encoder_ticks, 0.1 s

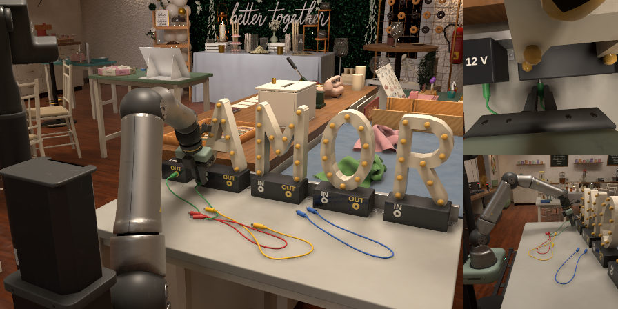R joints -33 29 -13 84 -1 49 23, 629 229 837, 34 1 -94, 1 -100 0, 12. Torso joints 283. Base. Camera -549 -531 1353, 84 46 -30, 48 -88 -1
1673,2377,1901,3005,2033,2604,2308,12,283,0,0,2048

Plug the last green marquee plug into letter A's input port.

1681,2389,1901,2986,2035,2602,2303,0,283,0,0,2048
